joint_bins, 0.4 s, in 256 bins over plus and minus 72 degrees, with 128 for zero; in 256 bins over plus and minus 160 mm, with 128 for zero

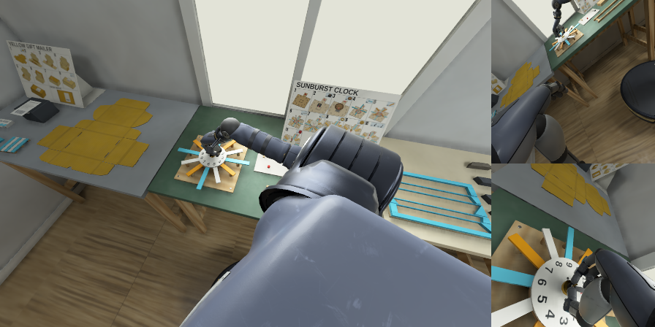R joints 2 38 -4 97 37 -58 3, 511 -377 57, 0 0 -100, 100 8 0, 1, tips 18 34 107, 18 56 109, 7 45 63, -10 43 56, -22 42 51. L joints -46 56 51 122 103 -85 -63, 284 399 232, 0 0 -100, -35 94 0, 96, tips 15 29 113, 21 -122 113, 4 -123 115, -12 -123 111, -29 -118 91. Torso joints 789. Base. Head -54 55. Camera 93 -58 699, 34 -46 -82, -81 -59 0

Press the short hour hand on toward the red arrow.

128 128 128 128 128 128 128 30 127 122 129 127 137 128 128 127 132 128 128 131 128 127 130 128 128 128 128 128 128 128 255 128 128 128 128 128 128 128 128 128 128 128 128 128 128 128 128 128 128 128 128 128
